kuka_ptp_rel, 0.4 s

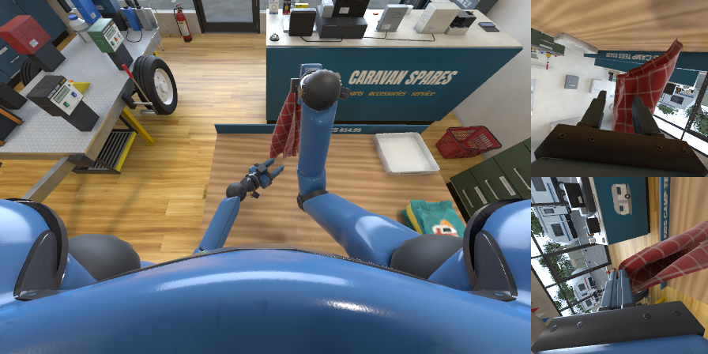R joints -17 32 130 -15 -103 -85, 615 -114 523, 86 0 -50, -50 0 -86, 2. L joints -22 -10 108 49 -31 -46, 501 -47 218, 68 -69 -23, 70 71 -7, 46. Torso joints 767. Base. Head 0 62. Camera 95 0 873, 47 0 -88, 0 -100 0

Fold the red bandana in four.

R: GRIP(0.0)
L: PTP_REL {A1 -0.07, A2 0.31, A3 -0.32, A4 -0.08, A5 0.05, A6 0.09}
